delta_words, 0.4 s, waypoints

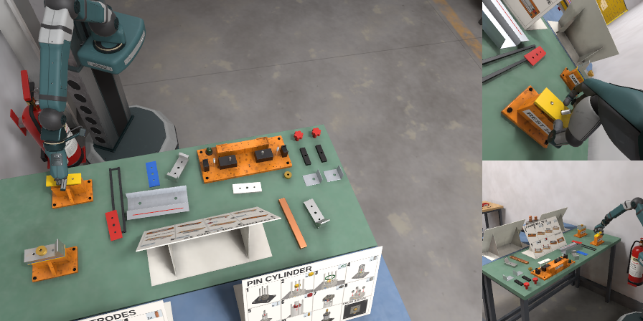R -539 1166 580, -22 97 -4, 21 1 -98, 22, tips 17 22 107, 17 71 108, 6 45 63. Base. Camera 1259, 6 86 51, 100 -7 0

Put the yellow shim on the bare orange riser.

R left 4 down 1 near 1 close 15t502513495i502486494m500500500 B500500500
